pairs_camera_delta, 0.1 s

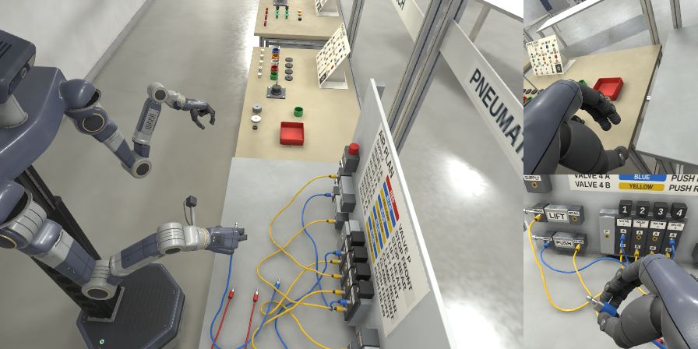R -87 184 1049, 18 11 98, 98 8 -19, 9, tips 15 37 123, 23 61 125, 7 61 125, -10 42 56, -22 42 51. L -229 -212 1385, 29 72 63, -81 54 -23, 27, tips 15 -26 124, 23 -68 125, 6 -68 126, -10 -41 66, -22 -39 60. Base. Camera 1981, 2 -68 -74

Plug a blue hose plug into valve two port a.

R: position x=-1 y=-23 z=-45 rotation rx=+7.7 ry=+1.5 rz=-2.6 grip=-9 thumb thumb_x=+2 thumb_y=+18 thumb_z=-7 index index_x=-1 index_y=-11 index_z=-4 middle middle_x=-1 middle_y=-11 middle_z=-5 ring ring_x=+0 ring_y=+0 ring_z=+0 little little_x=+1 little_y=-1 little_z=+1 | L: position x=+0 y=+0 z=+0 | base forward=+0 left=+0 turn_left=+0.0
